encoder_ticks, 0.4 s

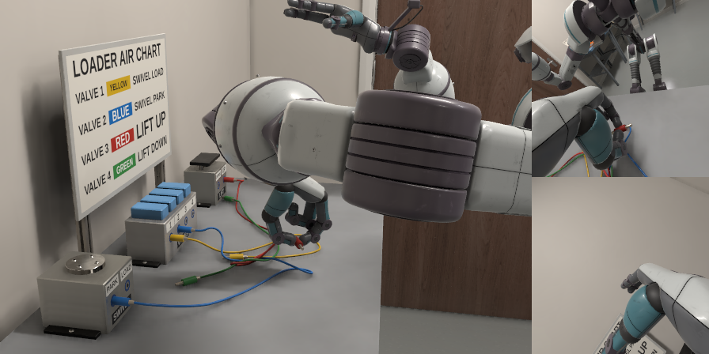R joints 72 57 3 140 29 -59 126, 653 -287 449, 71 70 13, 66 -71 23, 119, tips 21 -14 152, 30 130 154, 6 130 155. L joints 146 43 -108 104 -43 81 88, 622 110 65, 5 1 -100, 82 58 5, 0, tips 24 -46 132, 28 -70 135, 8 -56 80. Torso joints 275. Camera 485 1062 488, 19 -94 -30, -98 -20 0
2865,2696,2085,3639,2383,1376,3482,119,21,-14,152,30,130,154,6,130,155,3706,2536,818,3233,1562,2966,3046,0,24,-46,132,28,-70,135,8,-56,80,275

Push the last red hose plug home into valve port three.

2867,2696,2085,3639,2384,1375,3482,119,21,-14,152,30,130,154,6,130,155,3733,2528,832,3277,1476,2946,2943,0,27,-64,123,31,-51,124,8,-56,79,275
